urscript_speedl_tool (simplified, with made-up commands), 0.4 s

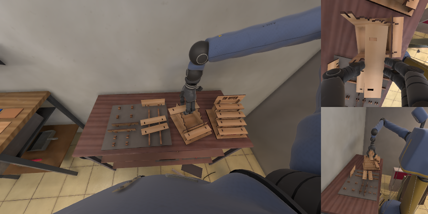R 161 564 447, -1 100 -2, 28 -2 -96, 47, tips 0 -36 176, 15 34 178, -15 34 178. Camera 788, 0 78 63, 100 0 0

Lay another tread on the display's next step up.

speedl(in_tool([0.149, 0.135, 0.119, -0.01, 0.01, -0.19]), a=5)
rq_move(200)
set_thumb([0.000, 0.000, 0.000])
set_index([0.000, 0.000, 0.000])
set_middle([0.000, 0.000, 0.000])
